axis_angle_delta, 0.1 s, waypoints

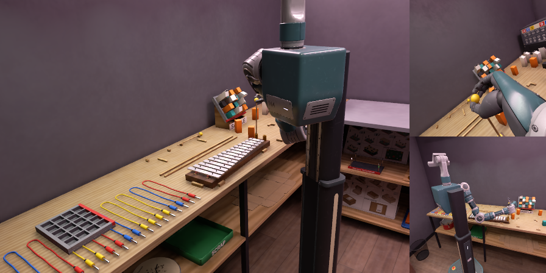R -200 -624 256, 83 -43 -35, -39 -90 19, 17, tips 15 28 124, 23 61 125, 6 60 125, -10 43 58, -22 41 53. Base. Camera 667 838 670, -33 -88 -34, -92 38 -6

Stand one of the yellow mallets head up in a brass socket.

position: -0.1 0.0 -0.8; rotation: -0.17 0.95 0.24 2.1; gripper: 0.3; thumb: -0.1 0.6 -0.2; index: 0.0 -0.2 0.0; middle: 0.0 -0.5 -0.1; ring: 0.0 0.0 0.0; little: 0.0 0.0 -0.1
